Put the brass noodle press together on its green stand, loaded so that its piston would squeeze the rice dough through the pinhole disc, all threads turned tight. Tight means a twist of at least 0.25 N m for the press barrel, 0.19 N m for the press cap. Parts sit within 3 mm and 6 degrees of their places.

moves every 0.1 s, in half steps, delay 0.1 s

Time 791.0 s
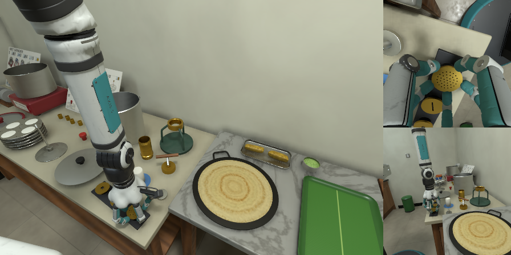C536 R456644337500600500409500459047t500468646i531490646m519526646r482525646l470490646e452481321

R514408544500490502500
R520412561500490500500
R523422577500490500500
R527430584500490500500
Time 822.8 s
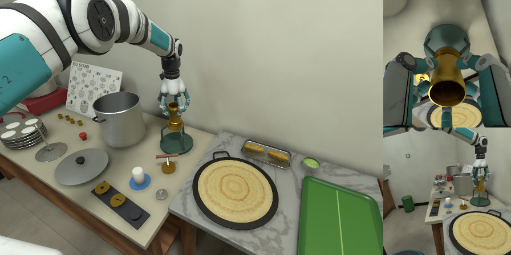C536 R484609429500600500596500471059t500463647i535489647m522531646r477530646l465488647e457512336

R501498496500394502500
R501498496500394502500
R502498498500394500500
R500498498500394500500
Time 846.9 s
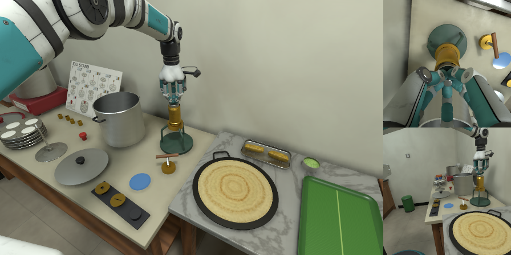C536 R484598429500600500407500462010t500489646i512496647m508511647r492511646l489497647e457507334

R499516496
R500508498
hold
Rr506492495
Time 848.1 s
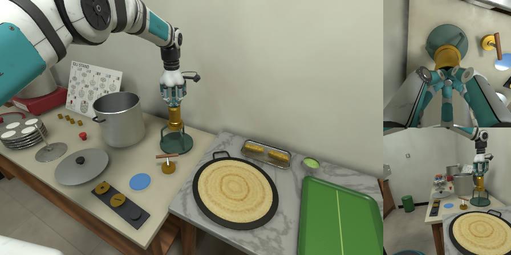C536 R484601429500600500407500463013t500487647i513496648m509513647r491512647l487496648e457508335

Rt500499499i501500499m501501499r499501499l499500499
Rt500497500i503499500m502502500r498502500l497499500
Rt500496501i504498500m502502500r498503500l495498500
Rt500496501i503499500m501501500r499501500l496498500
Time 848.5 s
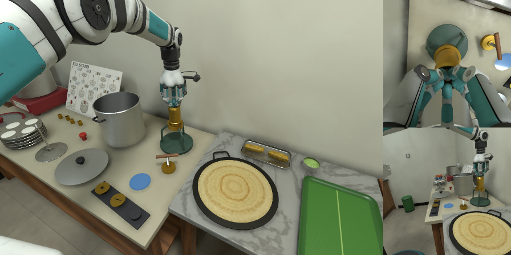C536 R484600429500600500407500463016t500485646i515495647m510514647r491513646l486496647e457508335

Rr499501500
R502496498t500498500r499501501l497498500
R501484496500498500500t500494500i506498500m503504500r496505501l493497500
R500468490500494500500t500490500i510497500m505507500r495507501l488496500
R496452462500488500500t500489500i510496500m506508500r494508500l489496500
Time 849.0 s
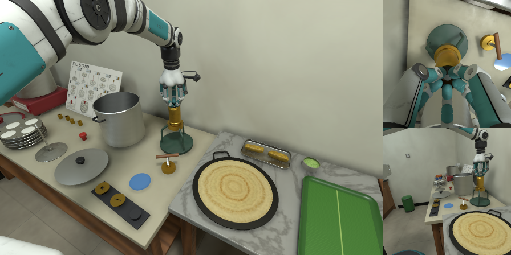C536 R484599429500600500408500462023t500481646i518494646m511515646r489516647l482494646e456506334

R491448432500482500500t500489500i510496500m507509500r494509500l490497500
R488462408500478500500t500490500i510497500m507509500r493509500l490497500
R485486397500478500500t500490500i511497500m507510500r493510500l490497500
R487518396500478500500t500489500i512497500m507510500r493510500l489497500
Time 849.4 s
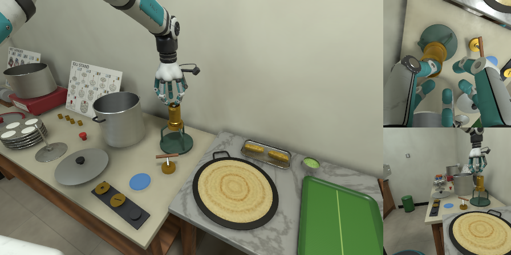C536 R482590414500600500414501450048t500467646i530490646m519525646r481525647l469490646e454484322

R486544403498478500500t500489500i512496500m507510500r493510500l489496500
R488570417498478500500t500489500i512496500m507510500r493510500l489496500
R491584432498478500500t500489500i511496500m507510500r493510500l489496500
R495596450498478500500t500489500i511496500m507510500r493510500l488496500
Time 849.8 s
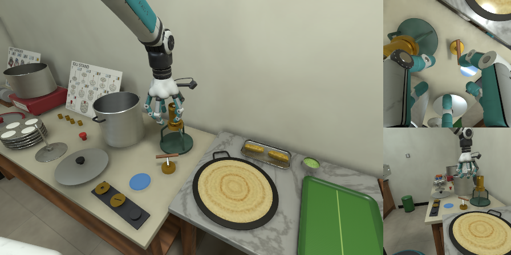C536 R479599397501600501422501438073t500455646i542486646m526536646r474536647l458486646e453478317

R496600466500478500500t500489500i511496500m507509500r493509500l489497500
R497592478500478500500
R499576486500480500500m503504500r497504500
R501552494500486500500l498499500
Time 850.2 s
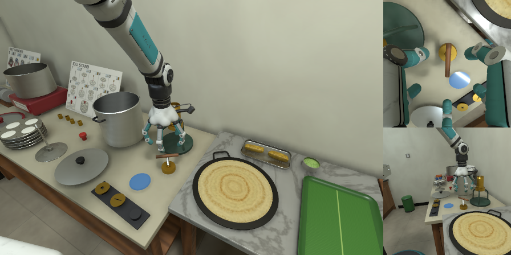C536 R478622389500600499434500425100t500442646i555482646m534547646r466547647l445482646e456486323

R501532496
R500514498502498500500
hold
hold
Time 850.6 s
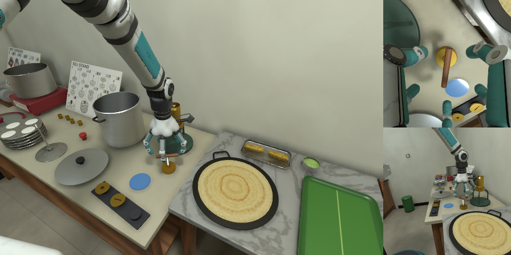C536 R478628388500600500438500422102t500441646i556482646m535548646r465548647l444482646e457488325

hold
R502512500500496502500t500502500i499501500m499499500r501499500l502501500
R502532500500490502500t500505500i495502500m497496500r503496500l505502500
R500558498500490500500t500508500i492503500m495493500r505493500l508503500
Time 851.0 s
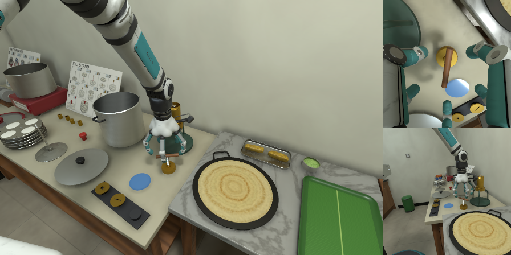C536 R478629389500600500439500421102t500441646i556482646m535548646r465548647l444482646e457489325

R500576500500490500500t500510500i490503500m494491500r506491500l510503500
R500586498500488500500t500511500i489503500m493490500r507491500l511503500
R500580498502490500500t500512500i489504500m493490500r507491500l511504500
R500558498502490500500t500512500i489504500m493491500r507490500l511504500
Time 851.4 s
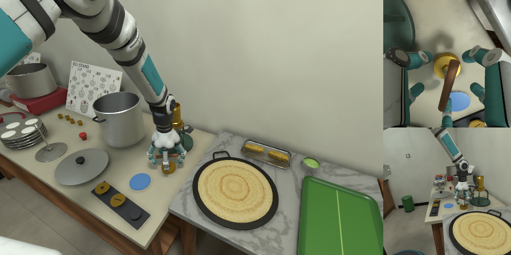C536 R478647389500600499447499415077t500454647i545485647m528538647r472538647l456485646e459503332

R500536498502490500500t500511500i489504500m493491500r507490500l511504500
R502516498
R502504498500498500500t500504499i495502499m497495499r504495498l505501499
Rt500507497i491503496m494491496r507491495l509503496
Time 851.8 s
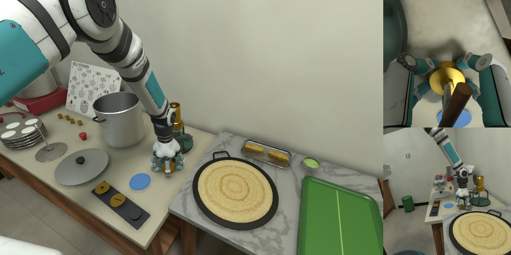C536 R478654389500600500451500413057t500464647i535489647m522530647r478530647l465489647e460507333

Rt500511496i486504494m491487494r510487493l515505494
hold
R500498498t500510496l513504495
Rr509488495
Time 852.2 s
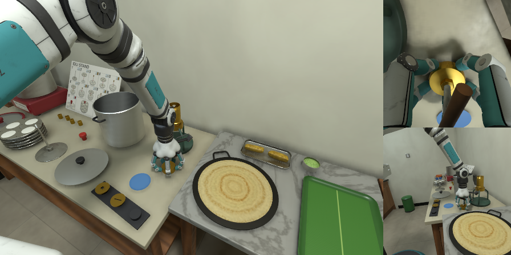C536 R478654389500600500451500413055t500465646i533489646m521529646r479529646l467489646e460507333

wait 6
R500496498
R500492498
R500482498
R500468500500498500500
R500440500
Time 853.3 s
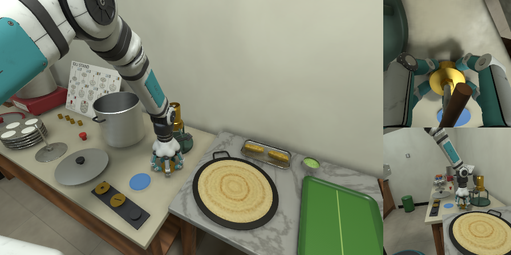C536 R478652389500600500451500413055t500465646i533489646m521529646r479529646l467489646e460506333

R500414500
R502396502
R503392505500498500500
R503390514
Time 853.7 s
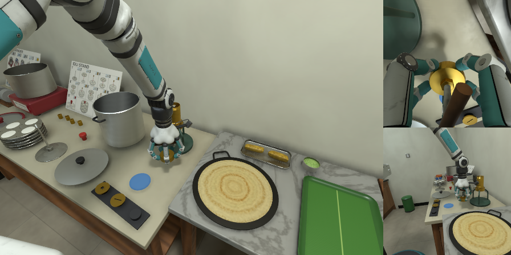C536 R478631390500600500452500412055t500465646i533489646m521529646r479529646l467489646e457491326

R502392518
R504392528
R508396535i488505495r508488495
R508402545500498500500
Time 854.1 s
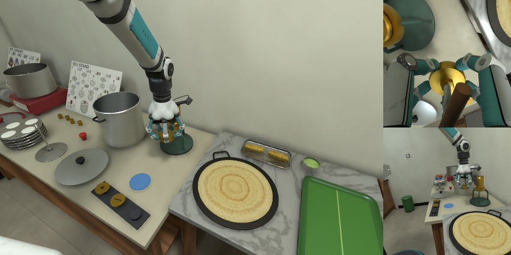C536 R479609395500600500453500412055t500465646i533489646m521529646r479529646l467489646e455481320

R508410556
R511420569
R514434579
R514454589500498500500
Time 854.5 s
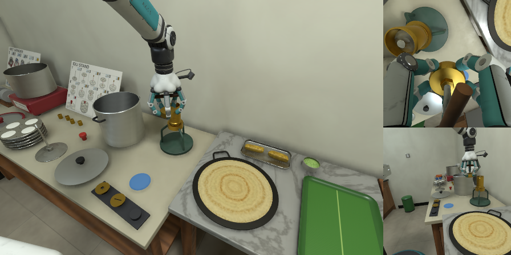C536 R481592410500600500454500411055t500465646i534489646m521529646r479529646l467489646e454484322

R514476591
R511502577
R511518557
R507522531
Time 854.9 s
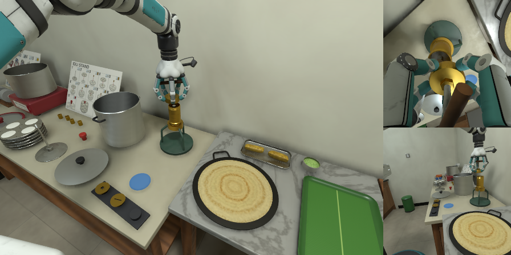C536 R483592427500600499454499411055t500465646i533489646m521529646r479529646l467489646e456501332

R503516514
R500508502
hold
hold
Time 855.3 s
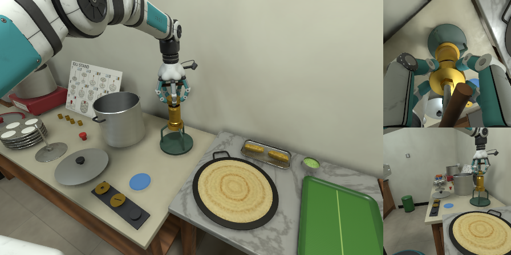C536 R483595429500600500454500411055t500465646i533489646m521529646r479529646l467489646e456505334

hold
R502502498
R503508497
R503512497
R502510498500502500500
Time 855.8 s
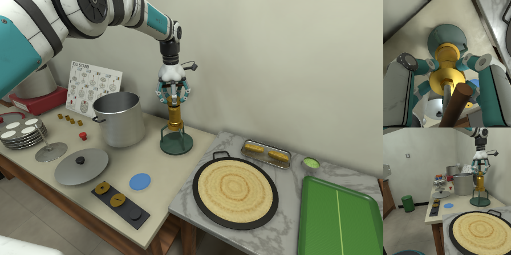C536 R484596429500600500454500411055t500465646i533489646m521529646r479529646l467489646e456506334

R500506498500514500500
R499504496500528500500
R499504496500536500500
R501504496500538500500m490488494l513505495
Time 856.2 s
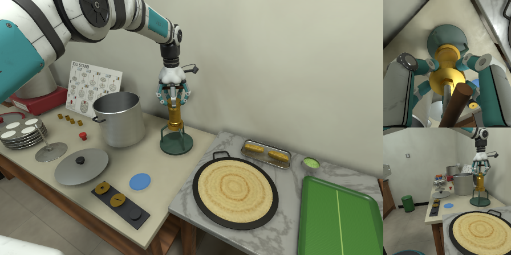C536 R484599429500600500443500418055t500465646i533489646m521529646r479529646l467489646e456507334

R502502498500538500500
R502502498502538500500
R500502498502538500500
R500502498500542500500
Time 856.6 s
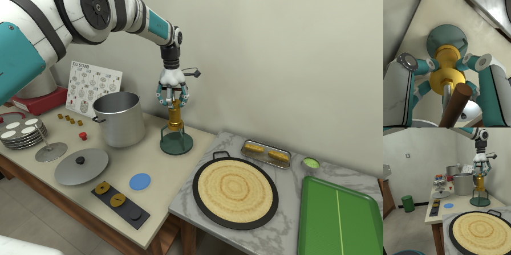C536 R484600429500600500422500437055t500465646i533489646m521529646r479529646l466490646e457507334

R500500498500566500500
R500500498500590500500
R500500498500602500500
R500500498500606500500
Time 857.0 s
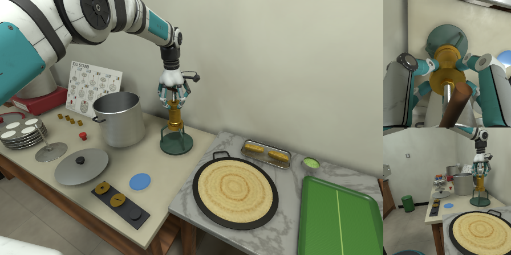C536 R484600429500600500401500486055t500465646i534489646m521529646r479529646l467490646e457508335

R500500498502606500500
R500500498502606500500
R500500498500606500500
R500500498500606500500
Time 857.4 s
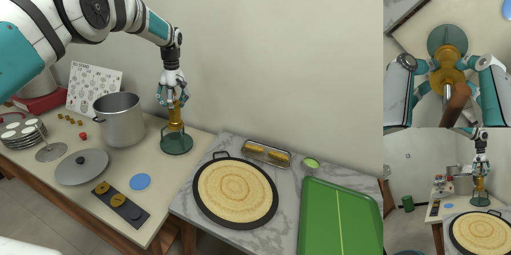C536 R484600429500600500420500560055t500465646i534489646m521529646r479529646l467489646e457508335

R500500498500606500500
R500500498500608500500
R500498500502608500500
R500498500502606500500
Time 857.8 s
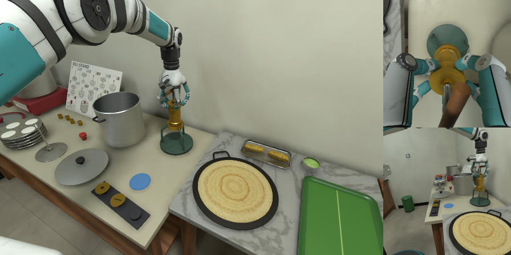C536 R484600429500600500476501597055t500465646i534489646m521529646r479529646l467489646e457508335

R502498498500606500500i489506496r507489496l513504495
R502498498500606500500
R502498498502606500500
R502498498502606500500
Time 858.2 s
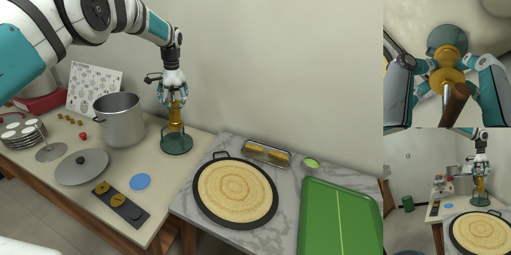C536 R484600429500600500559500580055t500465646i533489646m521529646r479528646l466489646e457508335

R502498500500606500500
R502498500500606500500
R502498498502606500500
R502498498502606500500
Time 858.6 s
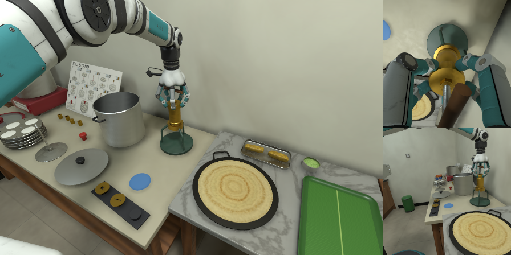C536 R484600429500600500599500515055t500465646i533489646m520529646r478528646l466489646e457508335

R502498498500606500500
R502498498500606500500
R502498498502606500500
R502498498502606500500
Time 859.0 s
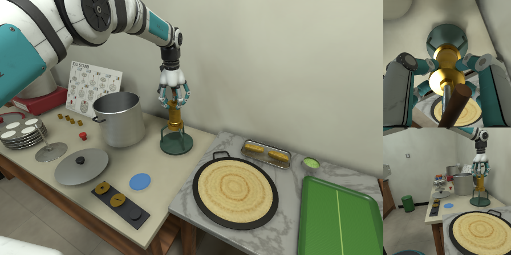C536 R484600429500600500581500441055t500465646i533490646m520529646r478529646l466489646e457508335

R502498498500606500500
R502498498500606500500i489504496m492488494l513506495
R500498498500606500500
R500498498500576500500
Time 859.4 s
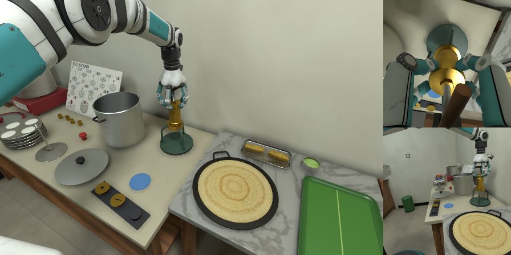C536 R484601429500600500526500403055t500465646i533490646m520529646r478529646l466489646e457508335

R500498498500534500500
hold
hold
R502494498t500509497i490503497m492489495l512503496
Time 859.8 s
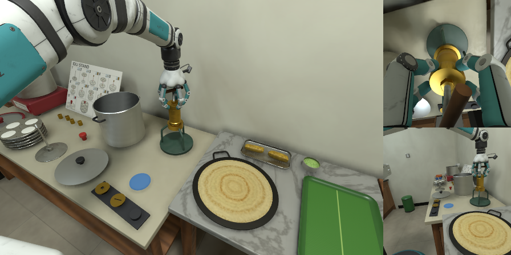C536 R484600429500600500492500400055t500465646i533489646m521529646r479529646l466490646e457508335

Rt500504499i495502499m496495498r503495498l505502498
R501494496500498500500t500499500i500500499m500500501r500501500l500501500
R499494496502496500500i501500500m500501500l499500500
R499496496500490500500r500501500
R502496498500478500500t500499500m500500499r500501500l499500500
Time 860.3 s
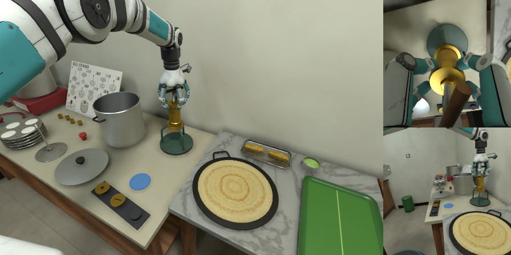C536 R484600429500600500494500400059t500463646i535489646m522531646r478530647l465489646e457507334

R502498498500446500500t500499500i501499500m501501500r499501500l498500500
R502498498500412500500t500494500i505498500m504504500r496505500l494498500
R499500496500396500500m504505500
R499500496500392500500t500495500m503503500
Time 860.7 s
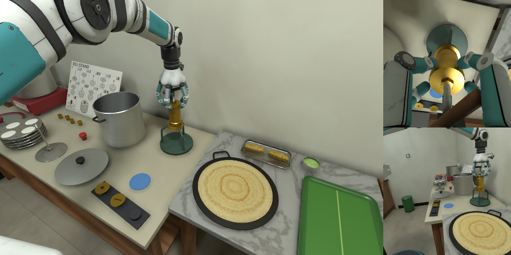C536 R484600429500600500549500413067t500459646i539488646m524534646r475534647l460488646e457508335

R502498498500392500500i502499500r499501500
R502496498500392500500
R501498496500392500500i501499500
R499498496500392500500
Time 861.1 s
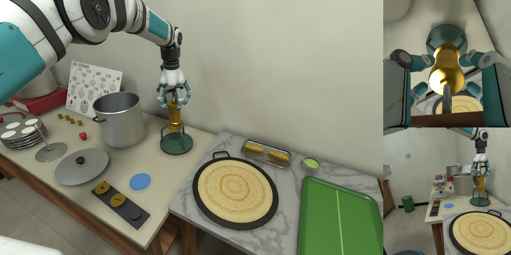C536 R484600429500600500593500464071t500457646i541487646m526535646r474535647l459487646e457508335

R500498498500392500500m500501501
R502498498500392500500
R502498498500392500500
R502498498500392500500
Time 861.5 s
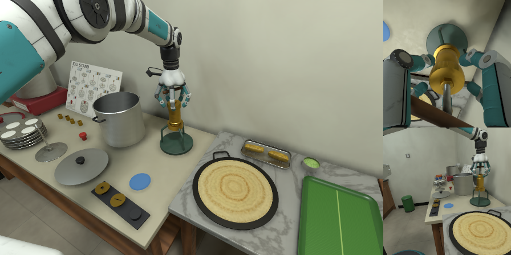C536 R484600429501600500586499551072t500457646i541486646m526536647r474535647l459487646e457507334

R502498498500392500500
R502498498500392500500
R500498498498392500500
R500498498498392500500
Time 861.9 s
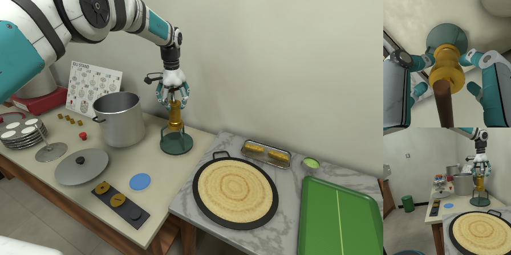C536 R484600429500600500524500597072t500457646i541486646m526536647r474535647l459487646e457508335

R499498496500392500500
R501498496500394500500
R501496496500394500500
R502498498500392500500
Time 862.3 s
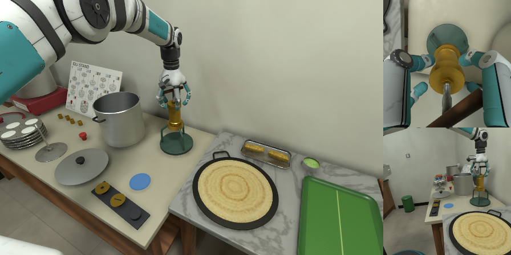C536 R484600429500600500448500585072t500457646i541486646m526536647r474535647l459487646e457508335

R502498498500392500500
R500498498500392500500
R500498498500392500500
R499498496500392500500
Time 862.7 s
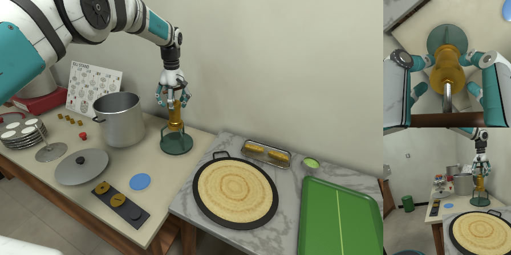C536 R484600429500600500402500522072t500457646i541486646m526536647r474535647l459487646e457508335

R501498496500392500500
R502496498500392500500
R502498498500392500500
R500498498500400500500
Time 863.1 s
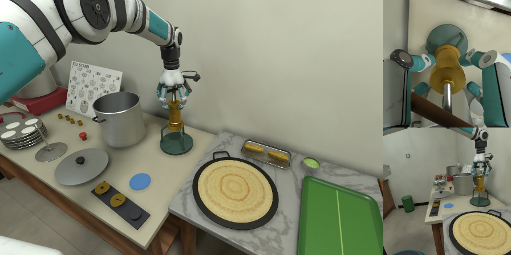C536 R484600429500600500416500445072t500457646i541486646m526536647r474535647l459487646e457508335

R499498496500436500500
hold
R502498498
hold
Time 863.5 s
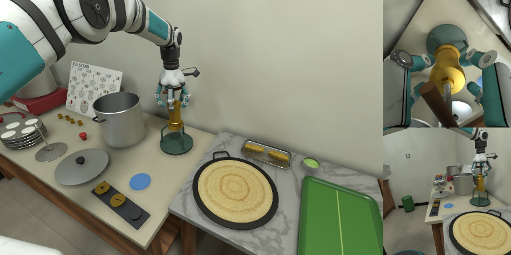C536 R484600429500600500435500424072t500457646i541486646m526536647r474535647l459487646e457508335

hold
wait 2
R501498496
hold
hold
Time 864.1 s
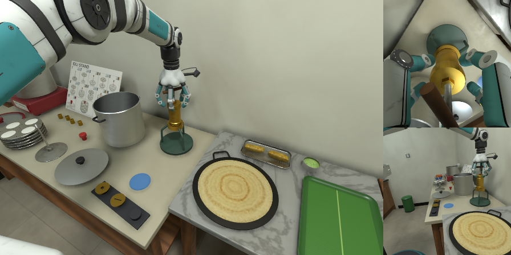C536 R484600429500600500434500424072t500457646i541486646m526536647r474535647l459487646e457508335

hold
R499500496t500503501i497501501m498496500r502497500l503500501
R499502496500502500500t500506501i494502501m496494500r504494500l506501501
R502500498500506500500t500509500i491503500m494491500r506492500l509503500
R502498498500518500500t500506500m496495500r506492500l510503500
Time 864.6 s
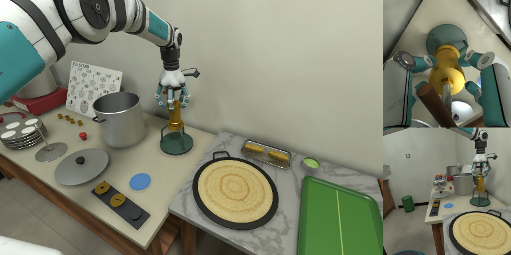C536 R484601429500600500433500426060t500462647i536488647m522531647r477531647l463488647e457508335

R502498498500552500500t500506500i494502500m496495500r503496500l506502500
R499498496502588500500t500503499i498501499m497497499r502497499l503501499
R501498496502604500500t500506498i492503497m494493497r505493497l508502497
R502498498500608500500t500510495i487505494m491488494r508488494l513504494
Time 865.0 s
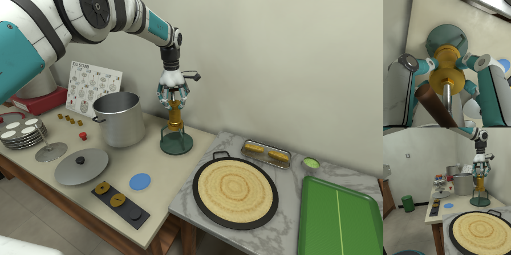C536 R484601429500600500404500471056t500464647i534488647m521529647r479529647l466489647e457507334

R502498498500610500500t500511496i486505495m490487494r509487494l515505494
R502496498500610500500t500511496
R501496496500608500500m490488494
R501496496500608500500i487505495
